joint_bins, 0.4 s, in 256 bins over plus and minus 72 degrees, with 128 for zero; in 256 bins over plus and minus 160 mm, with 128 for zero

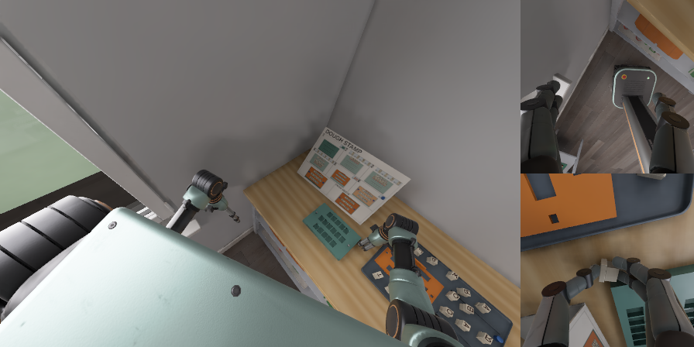R joints 17 11 60 11 -78 -145, 492 -337 20, 0 0 -100, -75 66 0, 18, tips 0 -17 144, 12 15 145, -12 20 146. L joints -17 17 122 17 -104 99, 322 290 154, 0 0 -100, 0 -100 0, 126, tips 0 75 145, 12 -74 147, -12 -74 147. Torso joints 892. Base. Camera 120 28 844, 54 23 -81, 39 -92 0

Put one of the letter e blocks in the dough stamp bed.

124 129 140 129 120 132 3 128 123 130 128 133 130 128 131 129 128 128 128 128 128 128 255 128 128 128 128 128 128 128 128 128 128 128 128 128
